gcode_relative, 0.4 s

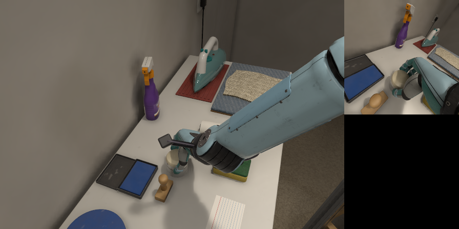R 713 -389 52, 28 -19 -94, -34 -94 9, 59, tips 16 11 124, 21 84 126, 4 85 125, -13 75 121, -28 78 109. Camera 883 36 608, -27 -71 -65, -92 38 -3

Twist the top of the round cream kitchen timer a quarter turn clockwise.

G91 G1 X-1.2 Y0.8 Z28.1 A0.0 B0.0 C0.0 S76.7
M100 (thumb) -0.1 -10.2 0.0
M100 (index) 0.2 10.7 0.1
M100 (middle) -0.1 10.7 0.1
M100 (ring) -0.1 15.6 0.0
M100 (little) -0.1 13.5 -0.9
